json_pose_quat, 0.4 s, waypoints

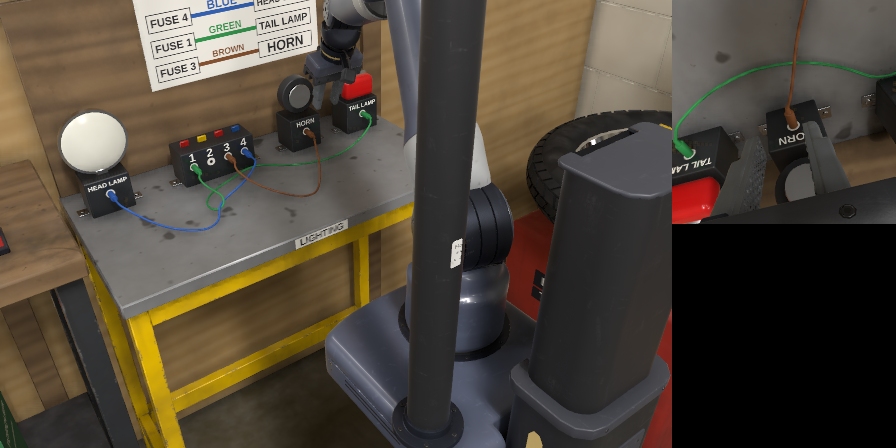R 635 -152 1004, 38 0 -93, 0 100 0, 32. Base. Camera -443 515 1541, 70 -44 -56, -55 -83 -4
{"arm": {"position": [0.635, -0.152, 1.004], "rotation": [0.194, 0.002, 0.981, 0.001], "gripper": 0.032}, "base": [0.000, 0.000, 0.000]}

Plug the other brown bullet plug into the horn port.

{"arm": {"position": [0.601, -0.152, 1.035], "rotation": [0.192, 0.002, 0.981, 0.001]}}
